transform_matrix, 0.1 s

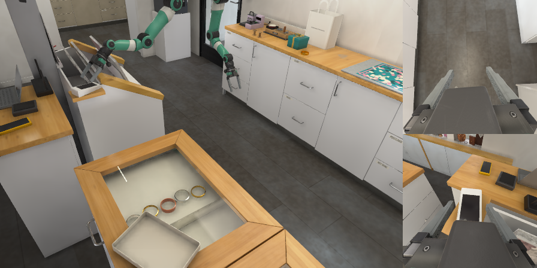R 73 -848 1094, 26 -77 -59, -95 -32 0, 80. L 238 200 785, 48 0 -88, 0 -100 0, 80. Base. Camera 1699 -1198 1817, -65 47 -59, 58 81 1
right matrix: 0.185 -0.949 0.255 0.073 -0.559 -0.315 -0.767 -0.848 0.808 -0.001 -0.589 1.094; gripper: 0.080
left matrix: 0.877 0.000 0.480 0.238 0.000 -1.000 0.000 0.200 0.480 0.000 -0.877 0.785; gripper: 0.080
base: 0.000 0.000 0.000

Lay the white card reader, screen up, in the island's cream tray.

right matrix: 0.176 -0.954 0.242 0.070 -0.572 -0.299 -0.764 -0.848 0.801 -0.004 -0.599 1.086
left matrix: 0.877 0.000 0.480 0.238 -0.001 -1.000 0.000 0.200 0.480 0.000 -0.877 0.785
